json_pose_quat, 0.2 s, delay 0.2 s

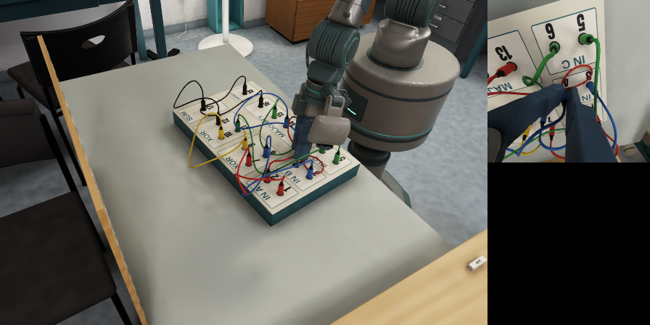R 513 293 838, 20 12 -97, 27 95 17, 10. Base. Camera 869 813 1402, -28 -66 -70, -93 36 3
{"arm": {"position": [0.513, 0.293, 0.838], "rotation": [0.089, 0.144, 0.983, 0.073], "gripper": 0.010}, "base": [0.000, 0.000, 0.000]}

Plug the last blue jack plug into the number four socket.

{"arm": {"position": [0.522, 0.303, 0.837], "rotation": [0.052, 0.143, 0.988, 0.010], "gripper": 0.000}}
